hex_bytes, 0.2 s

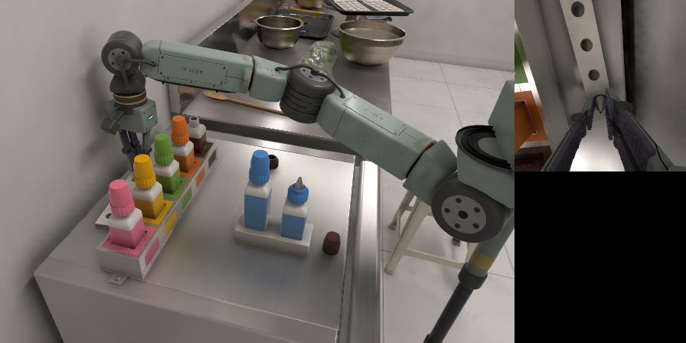R -239 502 718, 0 100 0, -93 0 37, 15. Base. Camera 538, 3 58 81, 100 -5 0

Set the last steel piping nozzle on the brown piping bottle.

8017F670B8007FE78FE6E800800800
